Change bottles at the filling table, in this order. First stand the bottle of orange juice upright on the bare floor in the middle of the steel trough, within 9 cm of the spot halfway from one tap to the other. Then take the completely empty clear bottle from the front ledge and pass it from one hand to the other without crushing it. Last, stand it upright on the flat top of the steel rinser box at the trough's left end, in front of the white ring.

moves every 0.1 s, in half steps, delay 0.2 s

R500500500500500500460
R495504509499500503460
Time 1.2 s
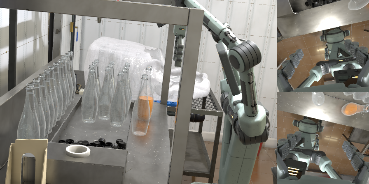C514 R552572729500600500504500600116e609551778 L544571650500600500504500600116e592550591

R491510524499498507460e492520530
R482518543500496515500e488540556
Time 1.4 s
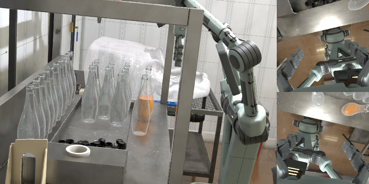C514 R552572729499600500504500600116e609551779 L544571650500600500504500600116e592550591

R473526561500494524460e490556575
R469528567498492529465e495568581
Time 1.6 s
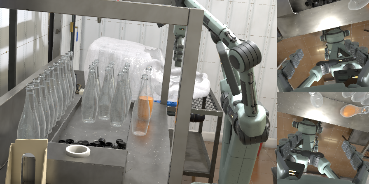C514 R550574734494600500503500600105e608555785 L544571650500600500504500600116e592550591

R471526566497492532500e505570574
R471524562498492534500e507576569
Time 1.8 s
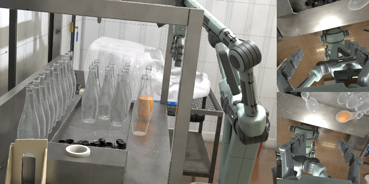C514 R547577742482598499499501600077e607563794 L544571650500600500504500600116e592550591

R472524559500492533500e501582565
R473524561499492531500e508584560
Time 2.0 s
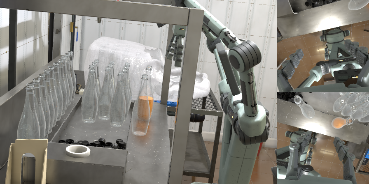C514 R543580749470595497496502600070e608571802 L544571650500600500504500600116e592550591

R472526563497492532500e514588555
R472526565499494531500e520590550
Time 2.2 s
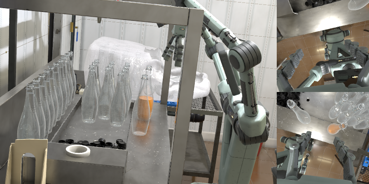C514 R540583755458591496493501600070e609581808 L544571650500600500504500600116e592550591

R471526566499494531500e525588541
R475522555500494524500e520574530
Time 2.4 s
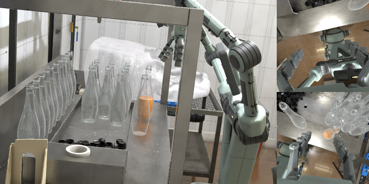C514 R537586763447585494490501599070e611591814 L544571650500600500504500600116e592550591

R481516541500496515500e513552518
R488510523499498507500
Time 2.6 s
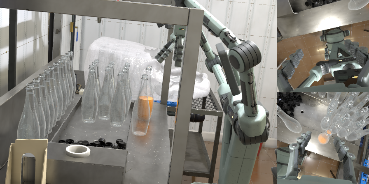C514 R534588769439579492487500599070e614600818 L544571650500600500504500600116e592550591

R497504508
hold
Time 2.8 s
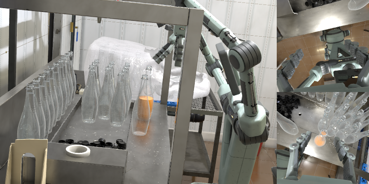C514 R533590772437577491486500599070e615603819 L544571650500600500504500600116e592550591

hold
R497502499
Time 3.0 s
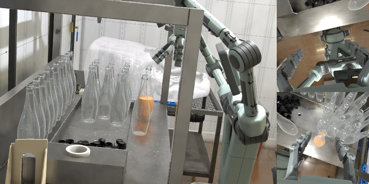C514 R533590773436577491486500599070e615603819 L544571650500600500504500600116e592550591

R490514498
R481530497
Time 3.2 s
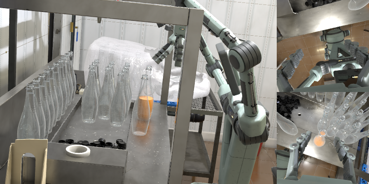C514 R533590772437577491486500599070e615603819 L544571650500600500504500600116e592550591

R471546498
R465552496
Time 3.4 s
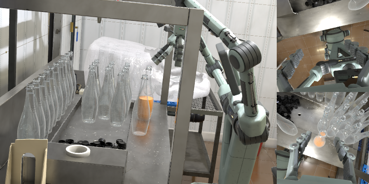C514 R531593772437577491487500599070e615605819 L544571650500600500504500600116e592550591

R472544495
R481528497
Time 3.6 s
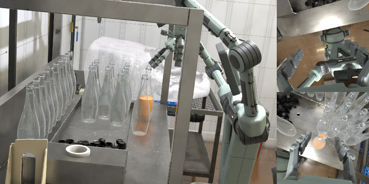C514 R527599772437577491487500599070e615607820 L544571650500600500504500600116e592550591

R491514500
R497504499
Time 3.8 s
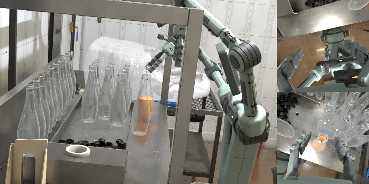C514 R524602771437577491487500599070e614608820 L544571650500600500504500600116e592550591

hold
hold
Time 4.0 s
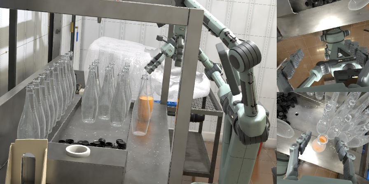C514 R524603771437577491487500599070e614608820 L544571650500600500504500600116e592550591

R500500500500500500460
R500500500500500500460
R500500500500500500460
hold
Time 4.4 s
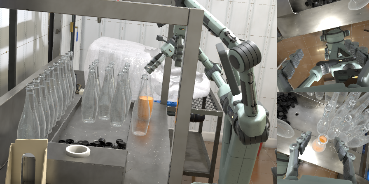C514 R524603771437577491487500599070e614608820 L544571650500600500504500600116e592550591

R500500500500500500462
hold
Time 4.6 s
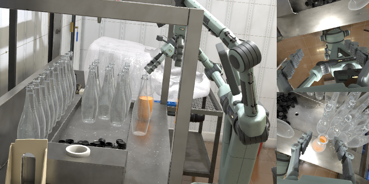C514 R524603771437577491487500599054e614608820 L544571650500600500504500600116e592550591

hold
hold
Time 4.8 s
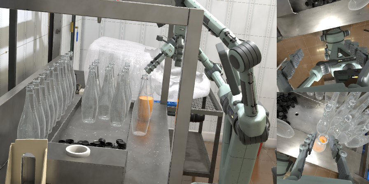C514 R524603771437577491487500599031e614608820 L544571650500600500504500600116e592550591

hold
hold
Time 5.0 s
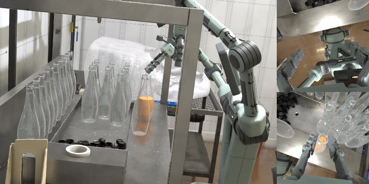C514 R524603771437577491487500599032e614608820 L544571650500600500504500600116e592550591

R500492500
R500476500
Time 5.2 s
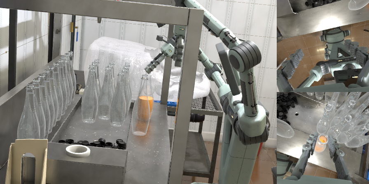C514 R524603771437577491487500599032e614608820 L544571650500600500504500600116e592550591

R502460499
R502458499
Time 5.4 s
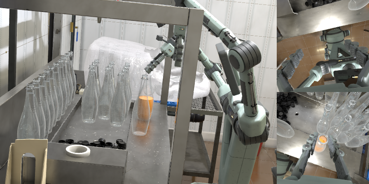C514 R524601771437577491486500599032e614607820 L544572650500600500504500600116e592550592

R502466499
hold
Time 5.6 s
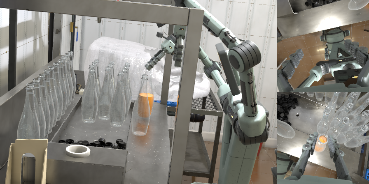C514 R524597771437577491487500599032e612604819 L544571650500600500504500600116e592550592

hold
hold
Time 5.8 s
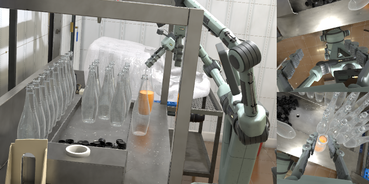C514 R524595771437577491487500599032e612603818 L544571650500600500504500600116e592550592

R497496488
R493496475501498502500
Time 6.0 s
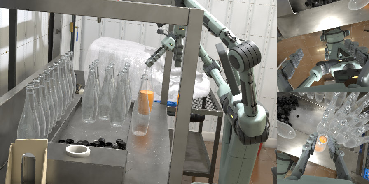C514 R524595771437577491487500599032e612603819 L544571650500600500504500600116e592550592

R488496459e490476492
R481498449500496500500e483470488
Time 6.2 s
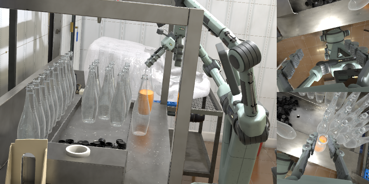C514 R523595769437577491486500599032e611602818 L544571650500600500504500600116e592550592

R471496436500494500500e469462481
R460498426500492500500e459460477
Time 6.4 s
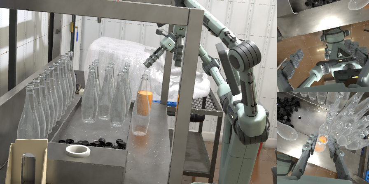C514 R521595763437577490485500599032e609599817 L544571650500600500504500600116e592550592

R447498423501492502500e451458469
R435496424501490502500e444458464
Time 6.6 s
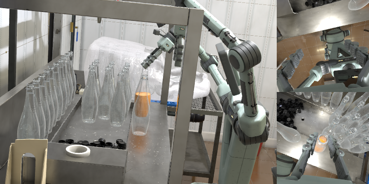C514 R516595755437577488482500598032e604594814 L544571650500600500504500600116e592550591

R420496435499490503500e441464461
R411496448499490503500e440470459
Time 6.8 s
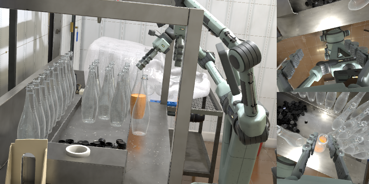C514 R509595746438577486478500598032e597589810 L544571650500600500504500600116e592550592

R405496464501490502500e439480457
R402498477499492503500e441486457
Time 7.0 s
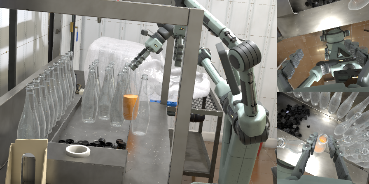C514 R502595742438577484476500597032e594587807 L544571650500600500504500600116e592550591

R404510482499494503500e445496461
R415524486e449502466
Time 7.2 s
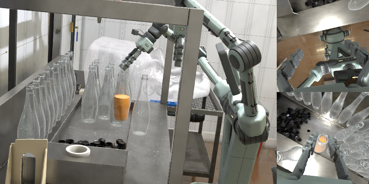C514 R488595737439577481471500596032e583584800 L544572650500600500504500600116e592550591

R440542490e468512484
R467554495e486520502
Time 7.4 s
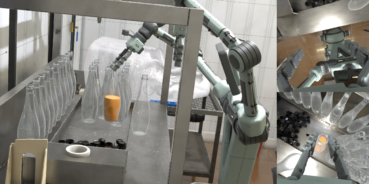C514 R478598736440577481470500595032e577584796 L544571650500600500504500600116e592550591

R485550500e496520511
R497540503e500516511
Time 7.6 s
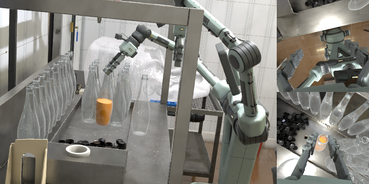C514 R474605735439577481470500595032e575586795 L544572650500600500504500600116e592550591

R502528504500498500500e501512508
R503518501
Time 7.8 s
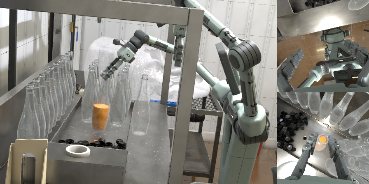C514 R473609735439577481470500595032e575587796 L544571650500600500504500600116e592550591

hold
hold
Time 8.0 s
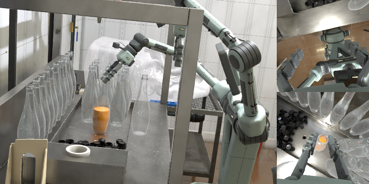C514 R473612735439577480469500595032e575589797 L544572650500600500504500600116e592550591

hold
hold
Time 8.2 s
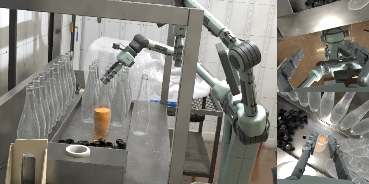C514 R473613735439577480469500595032e575589797 L544572650500600500504500600116e592550591

hold
hold
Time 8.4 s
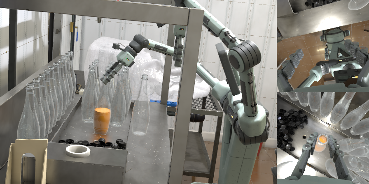C514 R473613735439577480469500595032e575589797 L544572650500600500504500600116e592550591

hold
R502498499500500500538 L502500499500500500466
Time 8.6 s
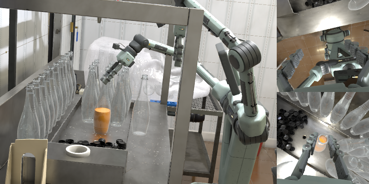C514 R473613735439577480469500595032e575589797 L544572650500600500504500600116e592550591

hold
hold
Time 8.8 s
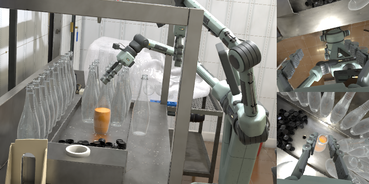C514 R473613735439577480469500595032e575589797 L544572650500600500504500600116e592550591

hold
hold
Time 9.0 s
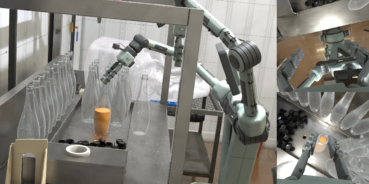C514 R473613735439577480469500595032e575589797 L544572650500600500504500600116e592550591

hold
hold
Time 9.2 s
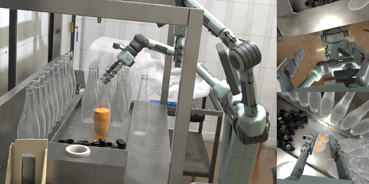C514 R473612735439577480469500595048e575589797 L545571650500600500504500600098e592550591

hold
hold
